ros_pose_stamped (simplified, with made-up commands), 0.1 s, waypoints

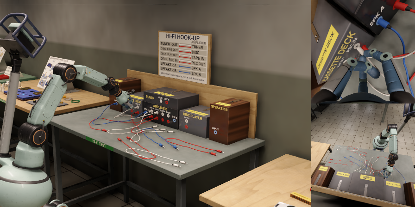R 704 42 77, 71 -9 -70, -71 -9 -70, 16, tips 0 28 100, 8 5 143, -9 5 143. Base. Camera -935 -1950 745, 66 71 -24, 73 -68 0
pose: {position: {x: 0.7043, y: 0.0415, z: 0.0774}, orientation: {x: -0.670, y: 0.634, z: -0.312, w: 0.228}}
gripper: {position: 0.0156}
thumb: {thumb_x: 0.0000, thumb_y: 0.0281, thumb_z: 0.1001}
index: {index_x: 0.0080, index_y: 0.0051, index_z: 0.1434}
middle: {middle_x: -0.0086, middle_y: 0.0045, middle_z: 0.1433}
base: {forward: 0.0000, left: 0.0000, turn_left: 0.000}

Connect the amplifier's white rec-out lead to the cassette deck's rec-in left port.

pose: {position: {x: 0.7229, y: 0.0418, z: 0.0844}, orientation: {x: -0.667, y: 0.637, z: -0.312, w: 0.229}}
gripper: {position: 0.0032}
thumb: {thumb_x: 0.0000, thumb_y: 0.0271, thumb_z: 0.0991}
index: {index_x: -0.0037, index_y: -0.0007, index_z: 0.1360}
middle: {middle_x: 0.0023, middle_y: -0.0007, middle_z: 0.1366}
base: {forward: 0.0004, left: 0.0000, turn_left: -0.001}
